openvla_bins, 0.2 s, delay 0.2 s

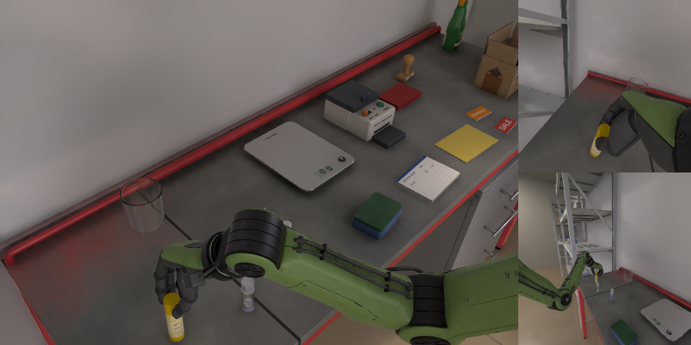R -133 200 745, -27 85 45, -61 -52 60, 18, tips 15 30 124, 21 63 125, 4 63 125, -12 58 122. Camera 1435, 0 -76 -65

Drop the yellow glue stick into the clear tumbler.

128 107 112 128 131 129 8 128 128 128 128 128 128 128 128 128 128 128 128
